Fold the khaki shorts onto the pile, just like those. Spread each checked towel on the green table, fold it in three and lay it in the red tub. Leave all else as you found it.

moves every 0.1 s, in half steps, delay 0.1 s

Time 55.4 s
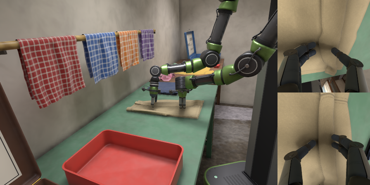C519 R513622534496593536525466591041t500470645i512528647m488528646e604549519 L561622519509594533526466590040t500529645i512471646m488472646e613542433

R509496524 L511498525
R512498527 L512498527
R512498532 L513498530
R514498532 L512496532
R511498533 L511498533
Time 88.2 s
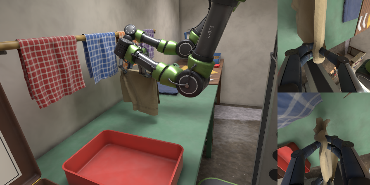C519 R472555511500600500567500574003t500488643i512508645m488507646e562527500 L507553482536584541556446563002t500495641i512475646m488476645e544547402

R482498470 L489498471
hold
R498498495
hold
L504498500
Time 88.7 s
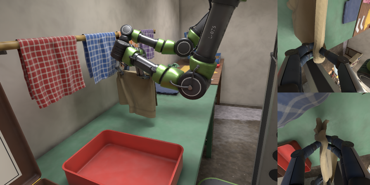C519 R469555506501600500565499576003t500488643i512508645m488507646e560525498 L505553477536583543554444563002t500495641i512475646m488476645e544548400

hold
hold
hold
hold
hold
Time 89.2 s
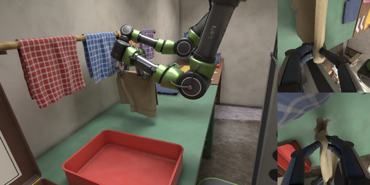C519 R469555506501600500565500576003t500488643i512508645m488507646e560525498 L505553477536583543554444563002t500495641i512475646m488476645e544548400

hold
hold
hold
hold
hold
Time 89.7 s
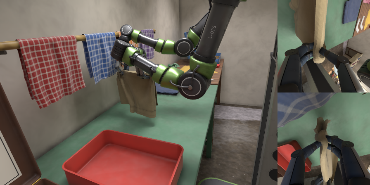C519 R469555506501600500565500576003t500488643i512508645m488507646e560525498 L505553477536583543554444563002t500495641i512475646m488476645e544548400

hold
hold
hold
hold
hold
